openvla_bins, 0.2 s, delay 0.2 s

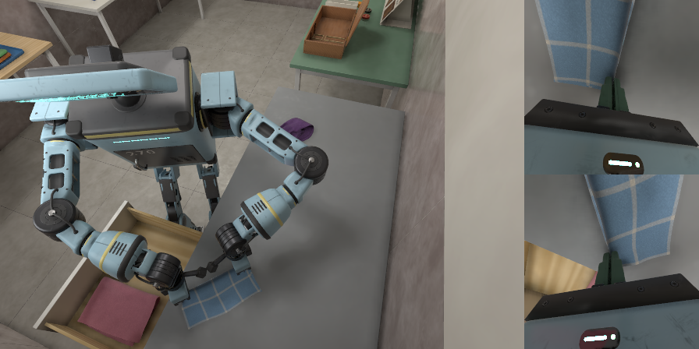R -249 380 908, 6 61 79, 42 70 -58, 2. L -73 306 953, 6 60 80, -43 -71 56, 2. Base. Camera 1792, -4 -57 -82

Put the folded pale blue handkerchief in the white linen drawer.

118 112 107 132 130 133 7 119 116 104 132 130 133 7 128 128 128
